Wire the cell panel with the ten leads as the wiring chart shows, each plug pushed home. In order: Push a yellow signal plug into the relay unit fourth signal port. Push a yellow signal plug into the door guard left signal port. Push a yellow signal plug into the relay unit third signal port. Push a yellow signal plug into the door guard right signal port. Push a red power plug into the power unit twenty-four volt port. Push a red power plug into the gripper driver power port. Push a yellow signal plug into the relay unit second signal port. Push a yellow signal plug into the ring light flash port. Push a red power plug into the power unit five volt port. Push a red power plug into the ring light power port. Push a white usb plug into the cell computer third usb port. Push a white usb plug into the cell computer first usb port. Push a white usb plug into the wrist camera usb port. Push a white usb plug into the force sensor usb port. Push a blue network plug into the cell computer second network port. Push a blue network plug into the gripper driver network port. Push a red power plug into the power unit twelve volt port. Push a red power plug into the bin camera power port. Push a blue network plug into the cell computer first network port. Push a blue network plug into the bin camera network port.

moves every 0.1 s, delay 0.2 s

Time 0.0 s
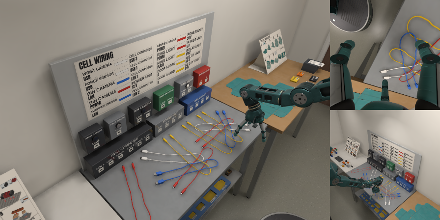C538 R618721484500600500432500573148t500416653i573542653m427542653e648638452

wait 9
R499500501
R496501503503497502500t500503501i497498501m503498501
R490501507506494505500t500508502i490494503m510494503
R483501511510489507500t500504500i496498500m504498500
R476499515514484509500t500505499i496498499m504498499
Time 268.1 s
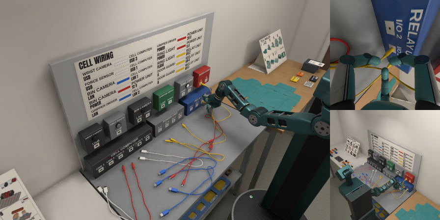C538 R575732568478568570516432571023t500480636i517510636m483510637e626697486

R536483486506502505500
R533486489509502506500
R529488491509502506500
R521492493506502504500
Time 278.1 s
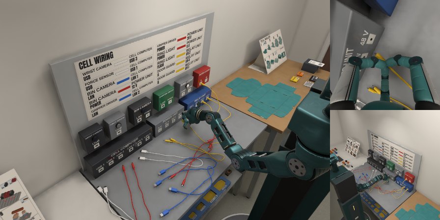C538 R533736520462583541557556439001t500495633i509505637m491505637e593716429

R504498495
R510495490501500501500
R517491483502500502500
R523488476503499503500
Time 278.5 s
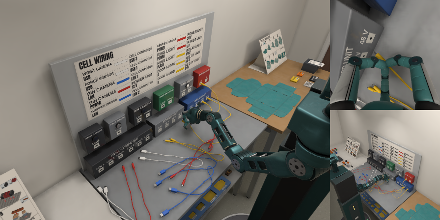C538 R534736518462583541557556439001t500495633i509505637m491505637e594717428

R530484471504499503500i483490485
R535481470504499504500
R538479472504499505500
R538478476505499504500
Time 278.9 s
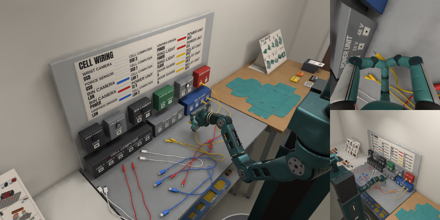C538 R545730508458579545554562443001t500495633i509505637m491505637e601725420

R535478483504499503500
R529481489502500503500
R520486494501500502500
R512492497
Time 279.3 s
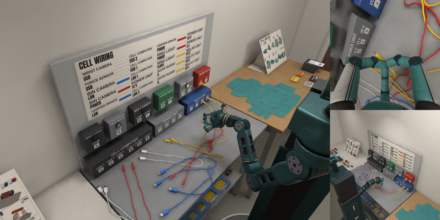C538 R561720499453573550551569448000t500495633i509505637m491505637e610731412

Rt500509494
R501499500
Rm518490484
hold
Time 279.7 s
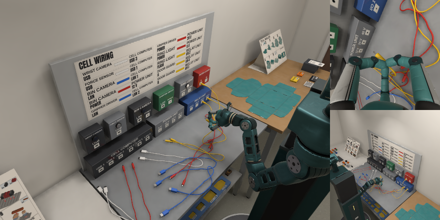C538 R565717498452572550550569448000t500495633i509505637m491505637e612732412

B499500500
B493500500
B482500499
B470500498
B458500497
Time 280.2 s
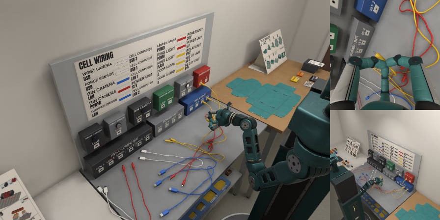C538 R566717499452572550550569448000t500495633i509505637m491505637e613732413

R503500502 B449500497
B442500497
B438500496
B437500496
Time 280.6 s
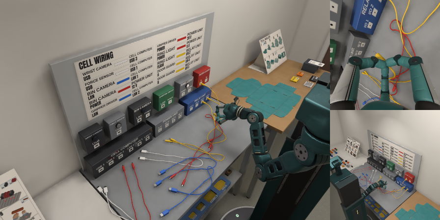C538 R581717514452572550550569448000t500495633i509505637m491505637e625732425

B439500496
B443500496
B450500497
B459500497
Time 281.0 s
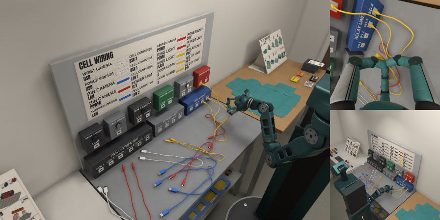C538 R601717534453572551549569447000t500495633i509505637m491505637e644732445

B470500498
B483500499
hold
hold
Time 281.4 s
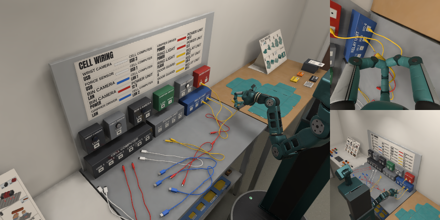C538 R613717547453572551549569447000t500495633i509505637m491505637e657732458

hold
hold
R501500501
hold
